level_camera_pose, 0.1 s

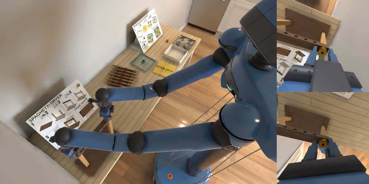R -153 945 505, 0 100 0, 11 0 99, 39. L -294 945 286, 0 100 0, -41 0 -91, 39. Base. Camera 1234, 3 81 59, 100 -4 0
R462736376500600500511500599039 L427736321500600500459500409039 B500500500

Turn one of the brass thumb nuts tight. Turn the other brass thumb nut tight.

R462736376500600500511500599000 L426736321500600500459500409000
